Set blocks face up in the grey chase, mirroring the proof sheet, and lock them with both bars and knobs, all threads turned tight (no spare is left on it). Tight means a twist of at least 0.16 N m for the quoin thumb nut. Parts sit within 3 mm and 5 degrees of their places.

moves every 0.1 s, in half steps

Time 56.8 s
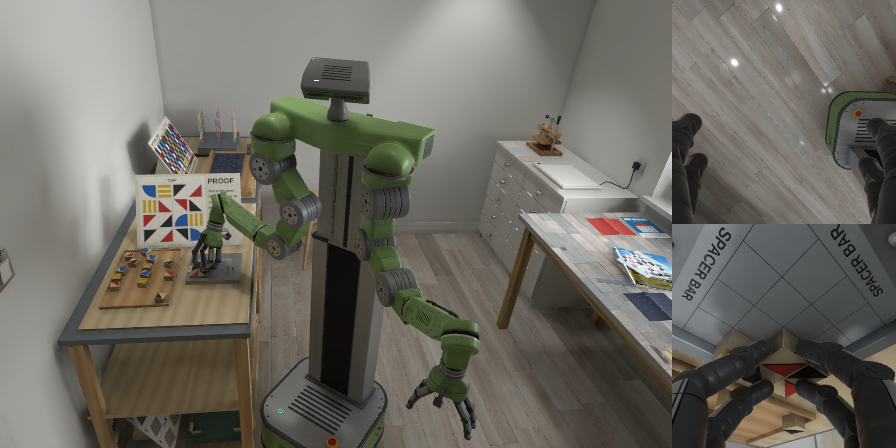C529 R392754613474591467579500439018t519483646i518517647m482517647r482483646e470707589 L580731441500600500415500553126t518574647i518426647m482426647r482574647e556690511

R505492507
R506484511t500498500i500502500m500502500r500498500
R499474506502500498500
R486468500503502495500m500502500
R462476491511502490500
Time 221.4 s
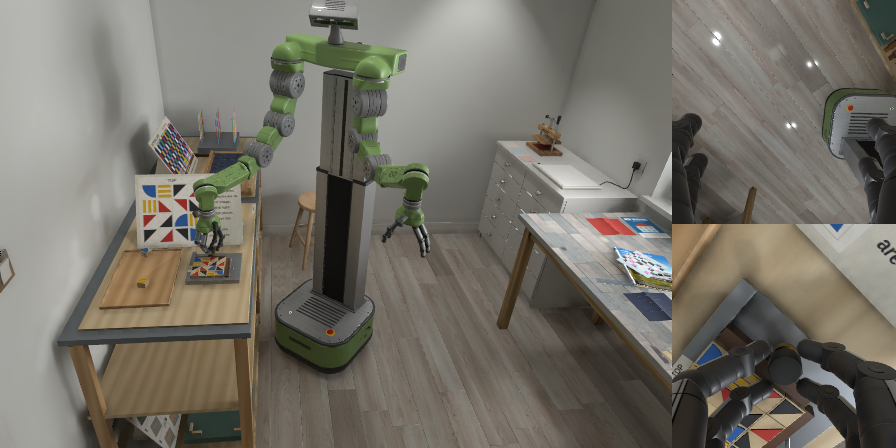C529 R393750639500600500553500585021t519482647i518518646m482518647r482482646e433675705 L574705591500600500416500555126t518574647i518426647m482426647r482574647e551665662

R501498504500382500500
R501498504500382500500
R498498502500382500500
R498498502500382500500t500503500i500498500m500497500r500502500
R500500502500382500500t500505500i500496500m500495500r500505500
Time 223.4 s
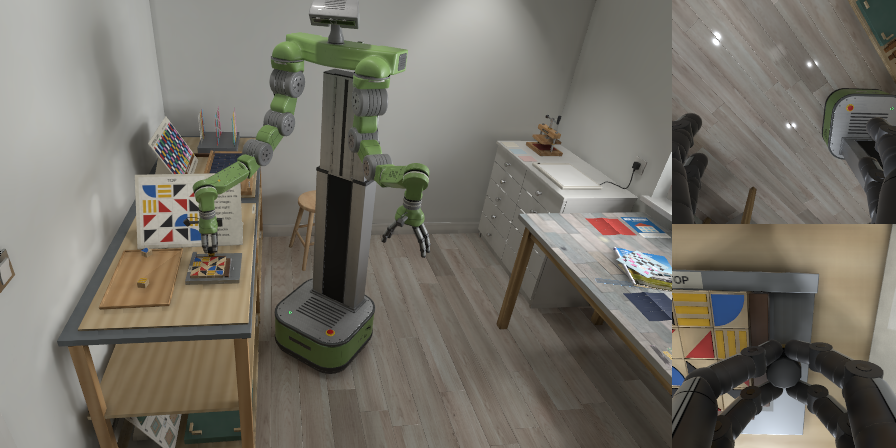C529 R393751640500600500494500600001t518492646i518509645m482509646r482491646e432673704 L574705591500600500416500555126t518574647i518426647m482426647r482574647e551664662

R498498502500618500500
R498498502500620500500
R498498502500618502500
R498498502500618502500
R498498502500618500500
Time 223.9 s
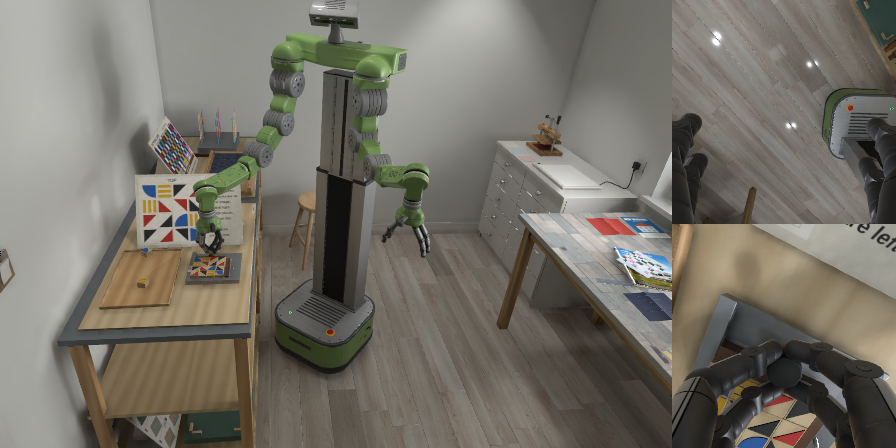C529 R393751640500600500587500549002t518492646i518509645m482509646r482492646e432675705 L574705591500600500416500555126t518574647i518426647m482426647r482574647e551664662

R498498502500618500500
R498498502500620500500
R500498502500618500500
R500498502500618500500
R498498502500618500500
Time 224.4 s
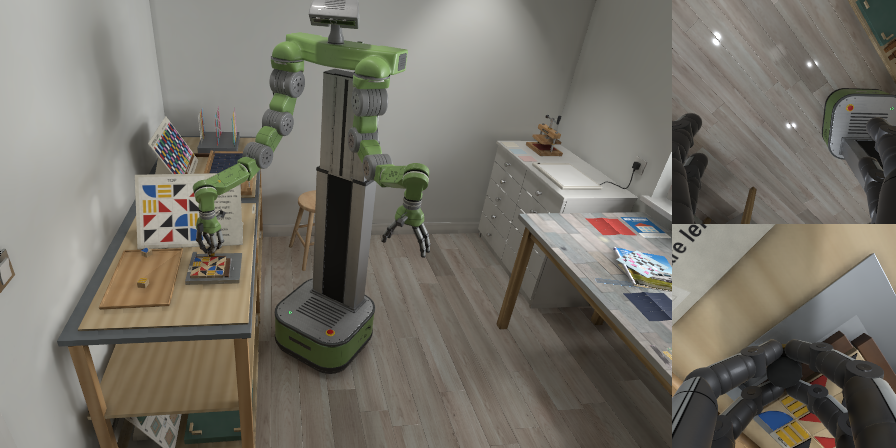C529 R393751640500600500582500442002t519492646i518509645m482509646r482492646e432676705 L574705591500600500416500555126t518574647i518426647m482426647r482574647e551664662

R498498502500618500500
R498498502500618500500
R498498502500618500500
R498496502500618500500
R498496502500618500500t500503499i500497499m500495498r500504498
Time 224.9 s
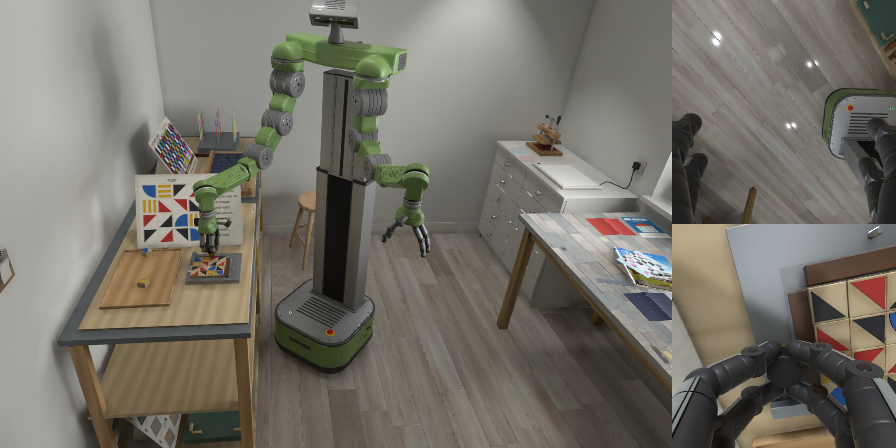C529 R393751640500600501484501401002t519492646i518509645m482509646r482492646e432677705 L574705591500600500416500555126t518574647i518426647m482426647r482574647e551664662

R498496502500612500500t500500499i500500499m500498499r500501499
R498496502500590500500t500495500i500505501m500505500r500495500
R498494502498516500500t500491501i500509502m500509501r500491501
R501494504498440500500t500492501i500509502m500509501r500491501
R503498504500398500500t499494501
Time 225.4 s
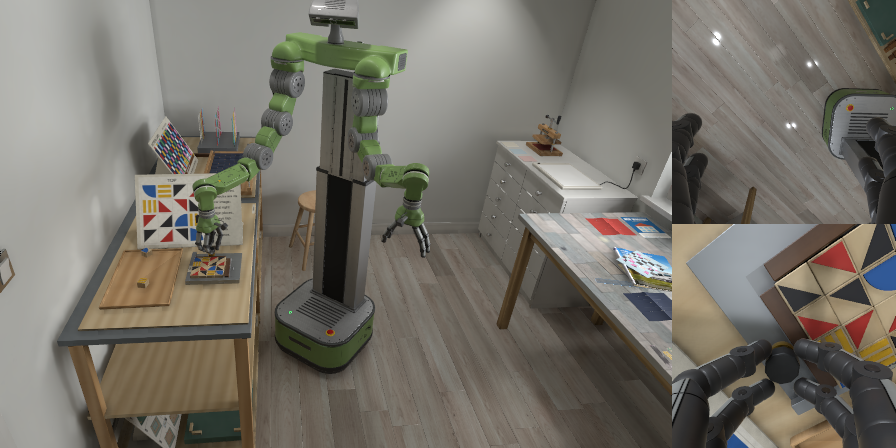C529 R393751640500600500468500405019t519482647i518517647m482517647r482483647e433678705 L574705591500600500416500555126t518574647i518426647m482426647r482574647e551664662

R503500504502384500500t500498500i500502500
R500498502500382500500
R500500502500382500500t500501500
R499500504500382500500r500501500
R501498504500382500500
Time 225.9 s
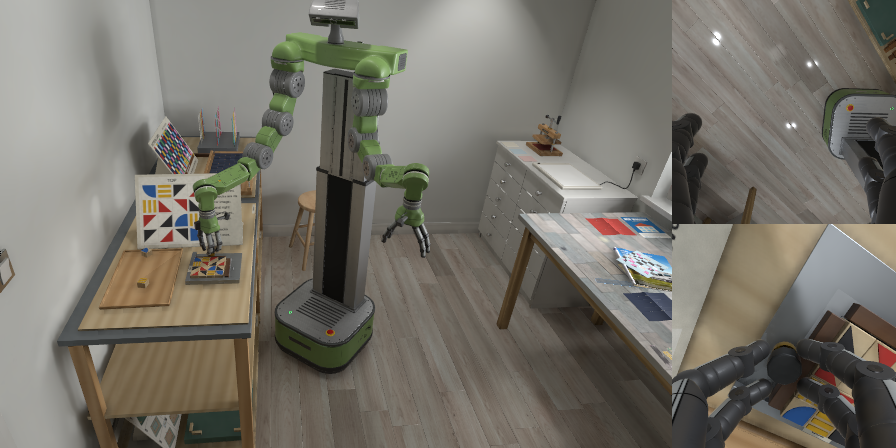C529 R393751640500600500571500430021t518482647i518518647m482518647r482482647e433677705 L574705591500600500416500555126t518574647i518426647m482426647r482574647e551664662

R501498504500384500500
R500498502500382500500
R500498502500380500500
R498498502500382500500
R500500502500382500500
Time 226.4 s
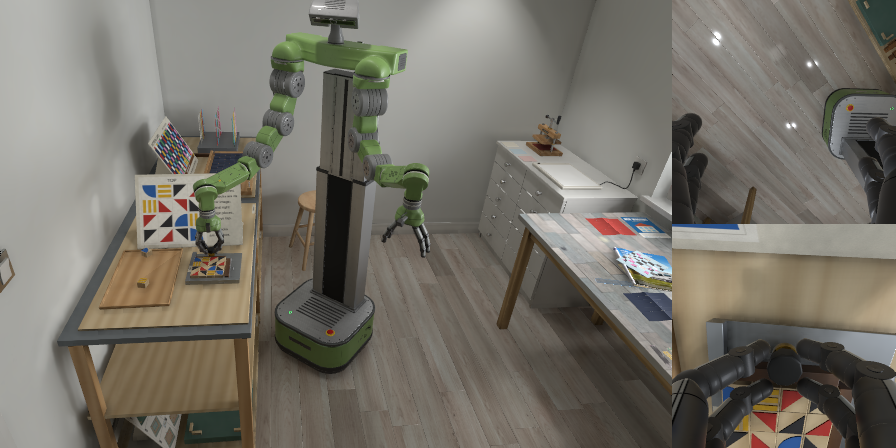C529 R393751639500600500594500533020t518482647i518518647m482518647r482482647e433676705 L574705591500600500416500555126t518574647i518426647m482426647r482574647e551664662

R500498502500382500500
R501500504500382500500
R499498504500382500500
R499498504500382500500
R500498502498382500500
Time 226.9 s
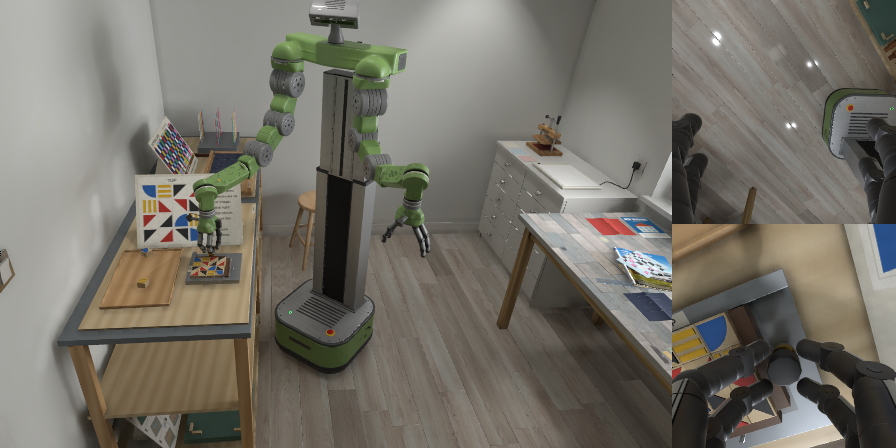C529 R393751640500600500511500599020t518482647i518518647m482518647r482482647e432674705 L574705591500600500416500555126t518574647i518426647m482426647r482574647e551664662

R500500502500382500500
R500500502500382500500t500503500i500497500m500496500r500503500
R500500502500382500500t500506500i500495500m500494500r500505500
R501502504500382500500i500495500m500494500r500505500
R498502502500390498500t500505500i500494500m500494500r500505500
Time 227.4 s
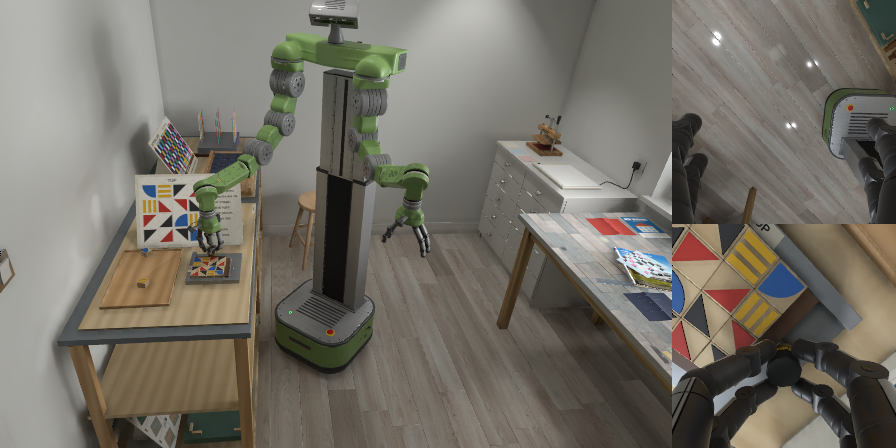C529 R393751640500600500416500554010t518488647i518513647m482513647r482487647e432673704 L574705591500600500416500555126t518574647i518426647m482426647r482574647e551664662

R498502502500404498500t500503499i500495498m500494498r500505498
R498500502498442500500t500506498i500492497m500491496r500509497
R500498502498480500500
R500498502m500495498r500506498
R498498502500500500500t500502499i500497499m500496499r500504499
hold
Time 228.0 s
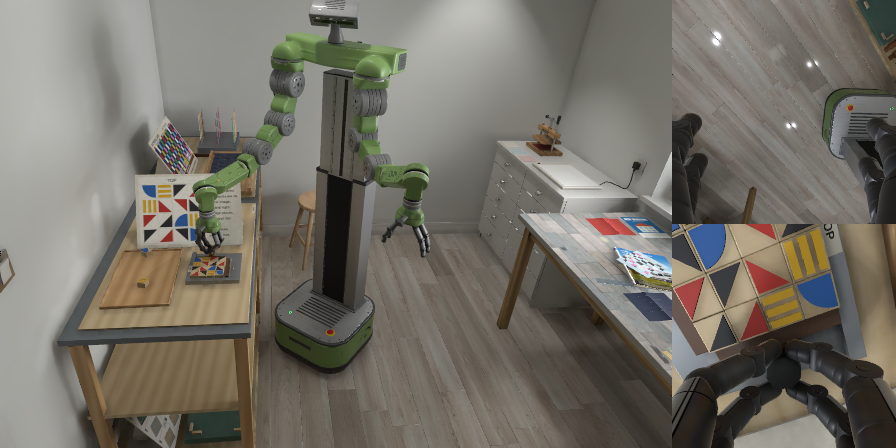C529 R393752640500600500402500520002t519491646i518509645m482508646r482490646e432672704 L574705591500600500416500555126t518574647i518426647m482426647r482574647e551664662

R500498502500508500500
R500498502500542500500
R500498502500580500500
R498498502500604500500
R498498502500616500500t499503499i500496499m500494498r500505498e500498498 Le500502498
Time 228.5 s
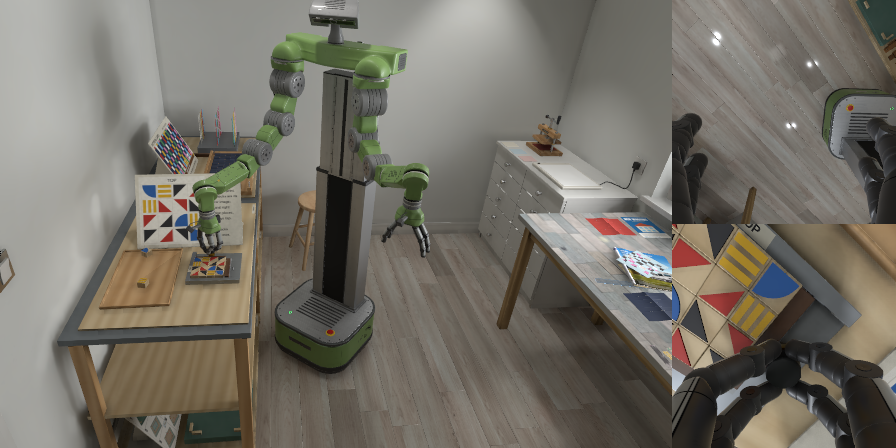C529 R393752640501600500433500575002t519491646i518509645m482509646r482491646e432673704 L574705591500600500416500555126t518574647i518426647m482426647r482574647e551664662

R500498502500618500500t499504498i500495498m500494497r500506497
R500498502500618502500
R498498502500618502500t500504499
R498498502500618500500
R498498502498618500500i500495498r500506498
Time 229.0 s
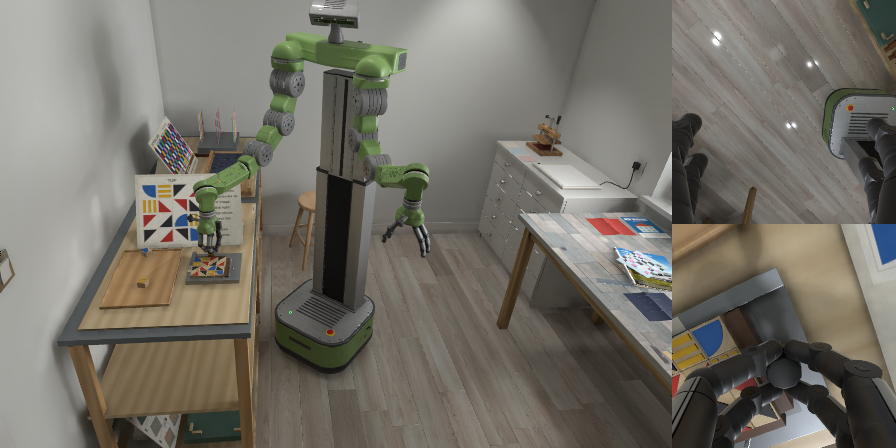C529 R393752640500600500538500593001t519492646i518508645m482509646r482491646e432674704 L574705591500600500416500555126t518574647i518426647m482426647r482574647e551665662

R498498502498618500500
R498498502500620500500t500502499i500496499m500495498r500504499
R498498502500620500500i500497499m500496499r500503499
R498498502500618500500t500501499i500498499m500497499r500502499
R498498502500618500500t499500500i500499500r500501500
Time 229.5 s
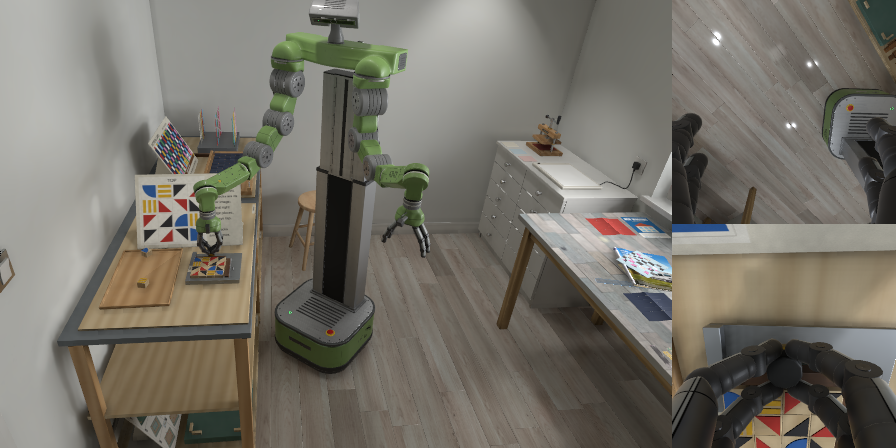C529 R393752640500600500600500506002t519492646i518509646m482510646r482492646e433676705 L574705591500600500416500555126t518574647i518426647m482426647r482574647e551665662

R498498502500618500500m500498499
R500498502500618500500
R500498502500618500500
R498498502500618500500i500499500r500501500
R498498502498618500500
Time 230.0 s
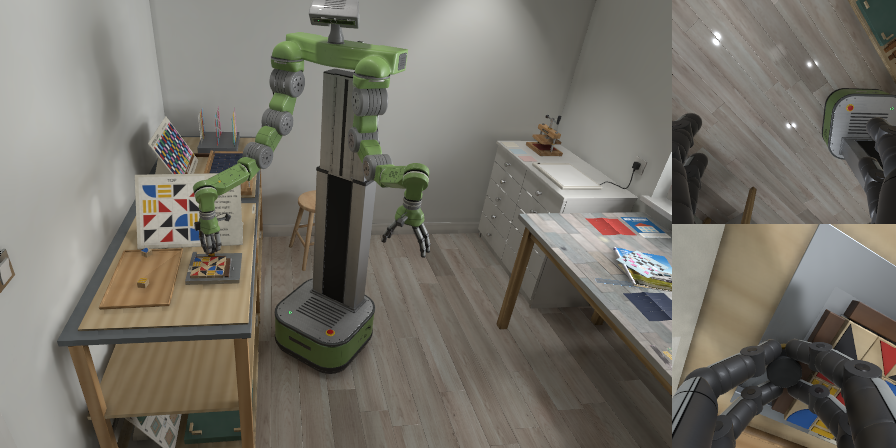C529 R393752640500600501549501413003t519491646i518509646m482510646r482491647e432676704 L574705591500600500416500555126t518574647i518426647m482426647r482574647e551665662

R498498502498618500500m500498500
R498498502500618500500i500500499r500500499
R498498502500618500500i500501500
R498496502498612500500t500501500i500500501m500500499r500501500
R498496502498590500500t500499500i500500501r500500501
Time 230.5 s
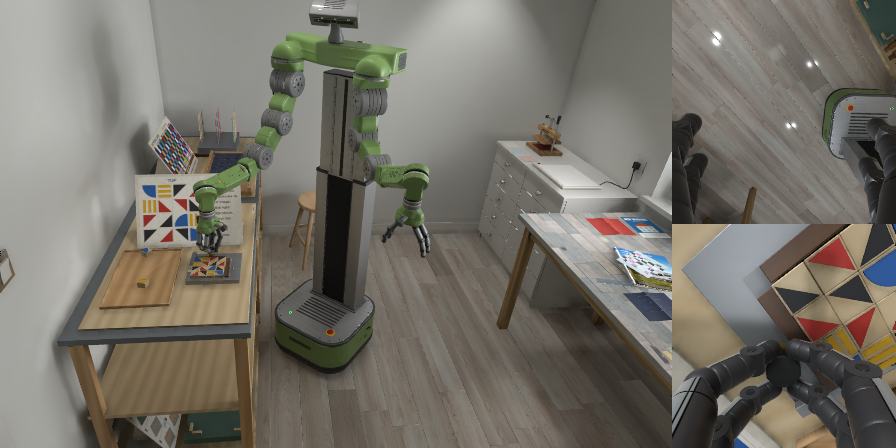C529 R393751639500600500447500415004t519490647i518509647m482510646r482490647e432677705 L574705591500600500416500555126t518574647i518426647m482426647r482574647e551665662

R498494502500516500500t500499500i500501500m500502500r500499500
R501494504500440500500t500498499i500503499m500503500r500498499
R501496504500398500500t500498499i500503499m500504500r500498499
R501498504500384500500t500494500i500506500m500506500r500494500
R501498504500382500500t499493500i500506500m500505500r500493500
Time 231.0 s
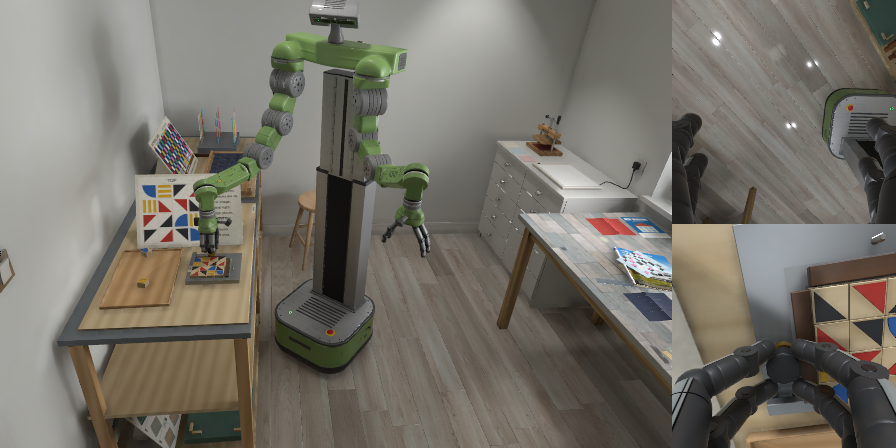C529 R393751640500600500512500401014t519485646i518514646m482515646r482485647e433677705 L574705591500600500416500555126t518574647i518426647m482426647r482574647e551665662

R500500502500382500500m500504500r500495500
R500500502500382500500t500498500
R500498502500382500500
R501498504500382500500t500501500
R499500504500382500500
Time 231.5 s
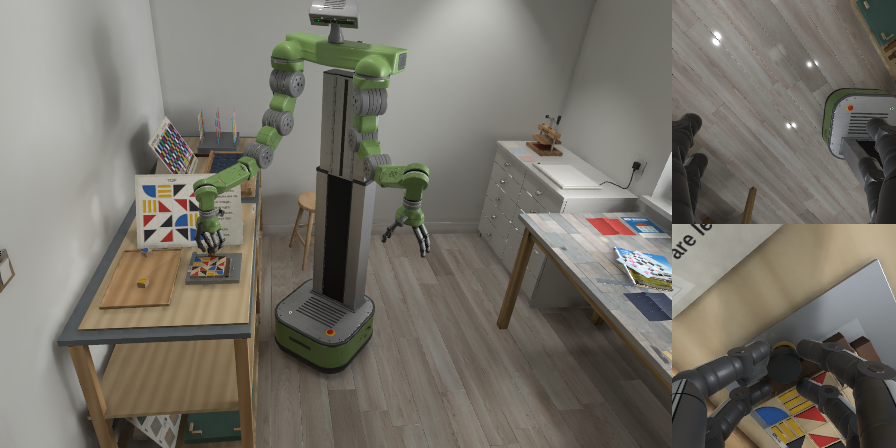C529 R393751640500600500595500468020t518482646i518518646m482518646r482482647e433676705 L574705591500600500416500555126t518574647i518426647m482426647r482574647e551665662

R499500504500382500500
R500498502500382500500
R500498502500382500500
R500498502500382500500
R501500504500384500500
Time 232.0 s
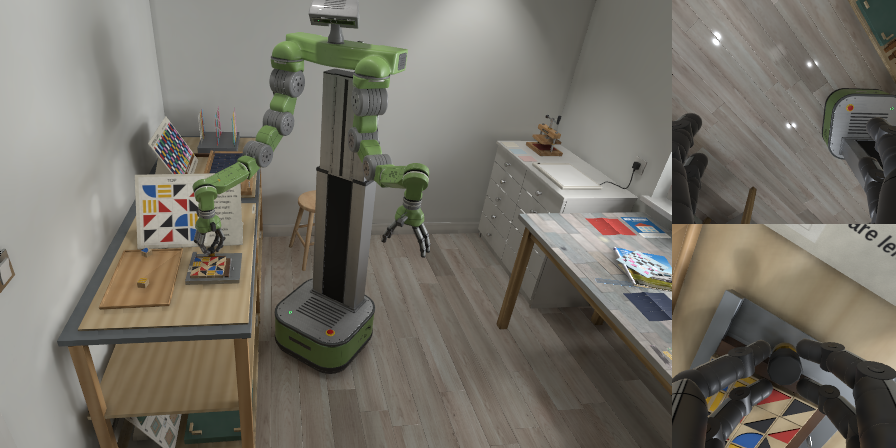C529 R393751640500600500570500571020t518482646i518518646m482518646r482482647e432675705 L574705591500600500416500555126t518574647i518426647m482426647r482574647e551665662

R500498502500382500500
R498498502500382500500
R498498502498384500500
R501500504498382500500
R501498504500380500500t500502500i500498500m500498500r500503500
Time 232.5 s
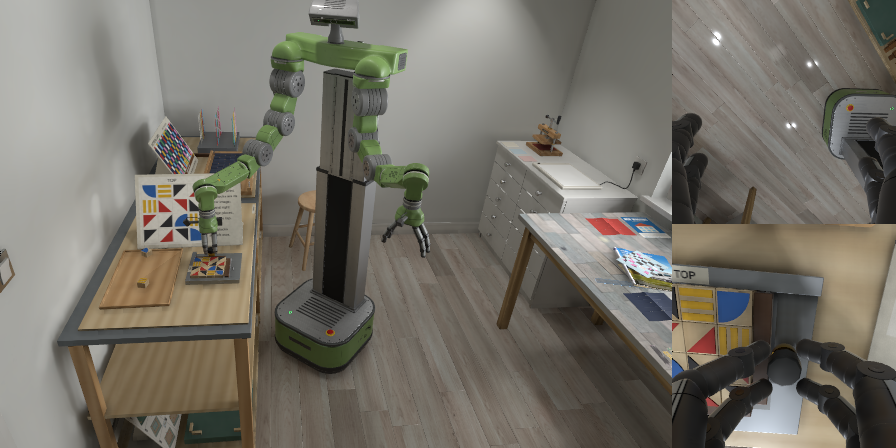C529 R393751640500600500467500594020t518482646i518518646m482518646r482482647e432673705 L574705591500600500416500555126t518574647i518426647m482426647r482574647e551665662

R501500504500382500500t500504500i500496500m500496500r500505500
R500502502500384500500t500504500r500505500
R500504502500390500500t500504500i500496500m500496500r500505500
R498500500498404500500t500504500i500496500m500496500r500504500
R499500504500442500500t500501500i500498500m500498500r500501500
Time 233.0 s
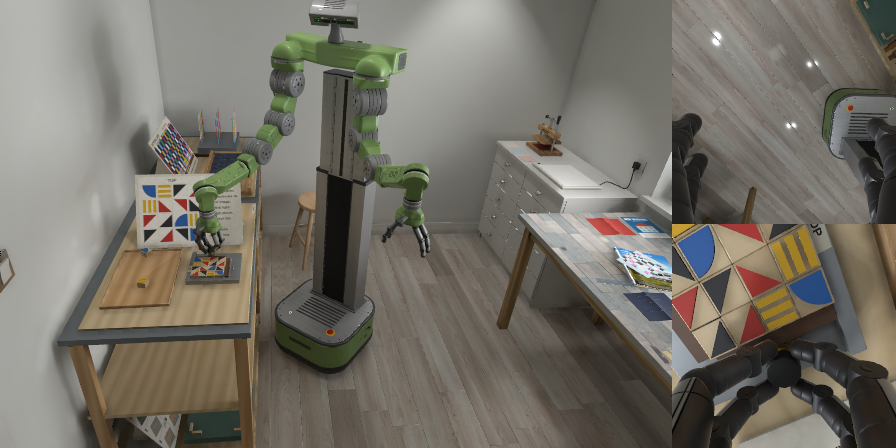C529 R393752640500600500403500525008t518489646i518512646m482512646r482488647e432672704 L574705591500600500416500555126t518574647i518426647m482426647r482574647e551665662

R499500504500480500500t500502499i500496499m500496499r500505498
Rt500504499i500494498m500494498r500508497
Rt500503499i500496499m500496499r500506498
R500498502500506500500t500503499i500496498m500495498r500507498
R498498502500538500500t500504499i500495498m500495498
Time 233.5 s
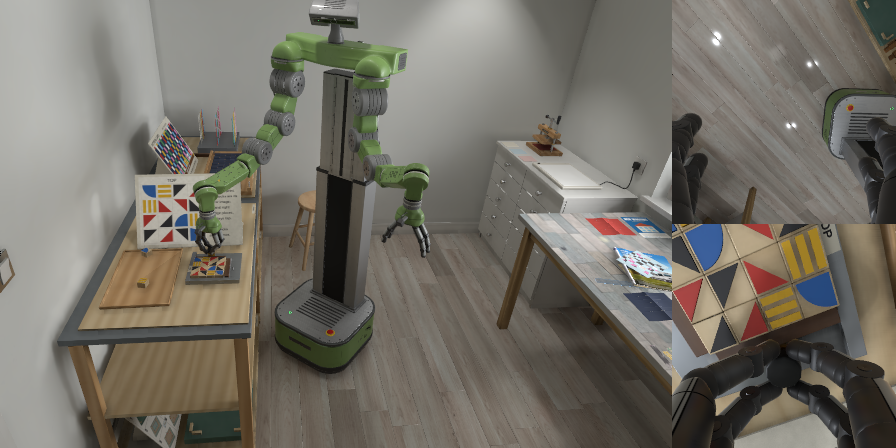C529 R393752640500600500403500526004t518490646i518509645m482509646r482491646e432672704 L574705591500600500416500555126t518574647i518426647m482426647r482574647e551665662

R498498502500572500500i500494498m500494498r500507498
R498498502498592500500r500507497
R498498502498602500500t500505498i500493498m500493498r500509497
R498498502500606500500t500506498i500492497m500491497r500510496
R498498502500606500500t500507497i500491496m500490496r500511495
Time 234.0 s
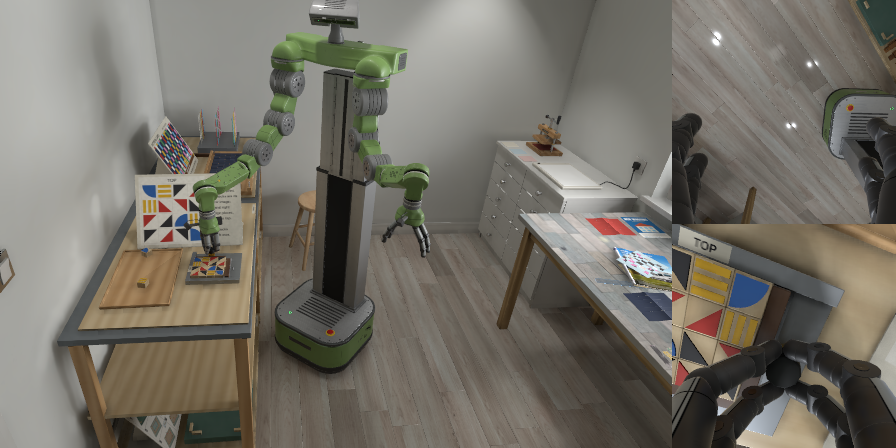C529 R393752640500600500462500592000t519492646i518508645m482508646r482492646e432673704 L575705591500600500416500555126t518574647i518426647m482426647r482574647e551665662

R498498502500606500500m500491496
R498498502500604500500i500491496m500490496r500511495
R498498502500606500500t499506498
R498498502500606500500
R498498502500606500500
